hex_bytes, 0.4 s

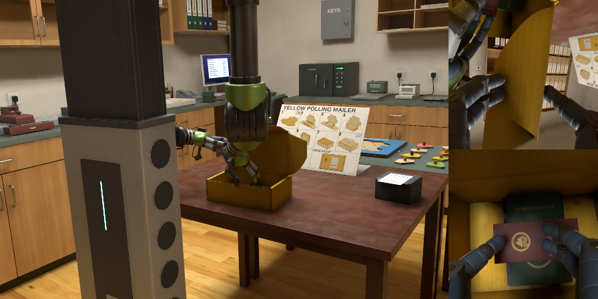R 56 434 1451, 26 88 40, 85 -1 -52, 45, tips 0 -32 145, 12 31 147, -12 30 146. L 9 324 1547, 94 21 -25, 26 0 97, 46, tips 0 32 146, 12 -31 147, -12 -31 146. Base. Camera 501, -1 21 98, 100 4 0

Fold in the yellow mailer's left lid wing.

8008008008008008009C780080080080080080080080F7FC7BA83F89F800800800A038008008008008117F7800800800800800800
